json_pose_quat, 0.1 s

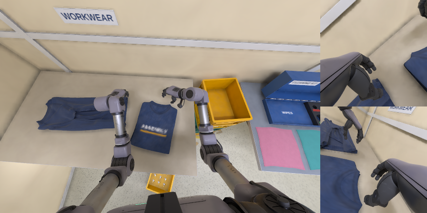R 529 -97 125, 1 18 -98, 76 64 13, 54, tips 15 12 124, 24 81 126, 5 81 126, -14 81 122, -35 81 110. L 556 202 121, 4 -1 -100, -96 27 -4, 53, tips 15 -13 124, 24 -81 125, 5 -81 125, -14 -81 122, -35 -81 109. Base. Camera 215 -6 802, 36 -4 -93, -11 -99 0
{"right": {"position": [0.529, -0.097, 0.125], "rotation": [0.033, -0.414, -0.906, -0.085], "gripper": 0.054, "thumb": [0.015, 0.012, 0.124], "index": [0.024, 0.081, 0.126], "middle": [0.005, 0.081, 0.126], "ring": [-0.014, 0.081, 0.122], "little": [-0.035, 0.081, 0.110]}, "left": {"position": [0.556, 0.202, 0.121], "rotation": [0.014, -0.603, 0.798, -0.016], "gripper": 0.053, "thumb": [0.015, -0.013, 0.124], "index": [0.024, -0.081, 0.125], "middle": [0.005, -0.081, 0.125], "ring": [-0.014, -0.081, 0.122], "little": [-0.035, -0.081, 0.109]}, "base": [0.000, 0.000, 0.000]}

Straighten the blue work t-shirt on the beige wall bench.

{"right": {"position": [0.561, -0.084, 0.123], "rotation": [0.029, -0.447, -0.889, -0.093], "gripper": 0.048, "thumb": [0.015, 0.015, 0.124], "index": [0.024, 0.080, 0.126], "middle": [0.005, 0.080, 0.126]}, "left": {"position": [0.571, 0.192, 0.122], "rotation": [0.016, -0.603, 0.798, -0.018], "gripper": 0.052, "index": [0.024, -0.080, 0.125]}}
